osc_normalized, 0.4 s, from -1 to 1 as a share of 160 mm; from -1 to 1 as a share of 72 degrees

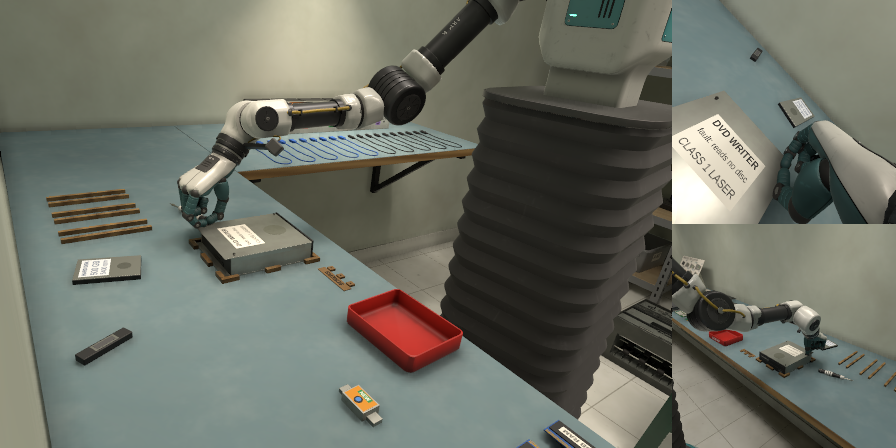R 561 -417 834, 5 1 -100, 99 11 5, 0, tips 18 38 105, 20 53 107, 7 43 68, -10 40 60, -21 40 55. Base. Camera 978 338 1226, -66 -64 -40, -72 68 9

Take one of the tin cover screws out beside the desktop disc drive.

[0.000, 0.000, 0.000, 0.000, 0.000, 0.000, 1.00, -0.004, -0.004, 0.006, 0.000, 0.000, 0.000, 0.000, 0.000, 0.000, 0.000, 0.000, 0.000, 0.007, -0.009, -0.002, 0.000, 0.000, 0.000]
